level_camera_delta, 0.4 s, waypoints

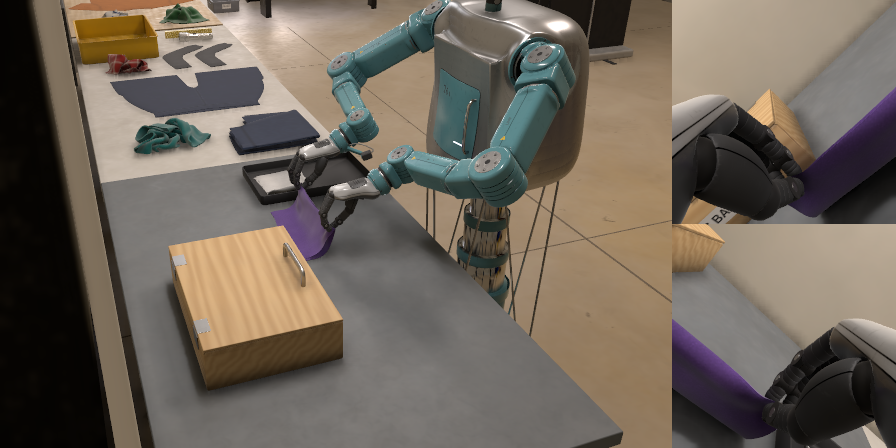R -91 814 1676, -38 92 -13, -87 -40 -30, 0, tips 16 42 123, 21 55 124, 4 53 123. L -12 814 1464, -38 92 -12, 87 40 29, 0, tips 15 -43 122, 20 -57 124, 4 -54 123. Base. Camera 1736, 0 48 87, 100 0 0

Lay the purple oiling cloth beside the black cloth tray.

R528524510497500509501t502513495i499490496m500498500 L529524511497500509500t502489496i500509497m500502499 B500499500
